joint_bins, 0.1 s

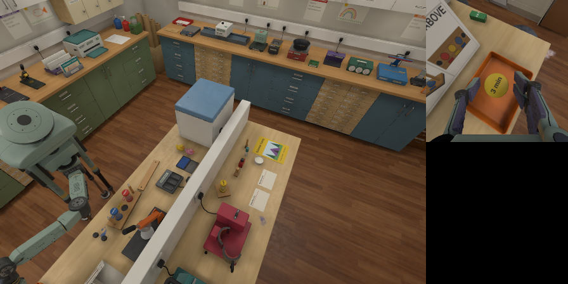R joints 23 101 78 70 103 78 -36, 616 -627 111, 28 -45 -84, -85 -53 0, 66. Torso joints 590. Base. Camera 1416 -236 1384, -30 56 -77, 88 48 1

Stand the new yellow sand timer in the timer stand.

128 131 126 127 126 131 127 141 128 128 128 128
